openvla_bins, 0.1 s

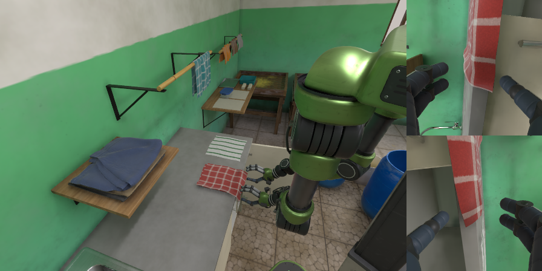R 283 239 1280, -97 0 25, -14 -84 -53, 65, tips 0 -42 145, 12 41 147, -12 40 147. L 225 328 1151, -90 -12 43, 13 84 52, 66, tips 0 42 145, 12 -41 146, -12 -41 146. Base. Camera 1838, -5 -83 -56

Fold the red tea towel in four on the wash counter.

123 128 129 128 128 128 133 128 128 128 128 128 128 128 128 128 124 127 130 128 128 128 133 128 128 128 128 128 128 128 128 128 128 128 128
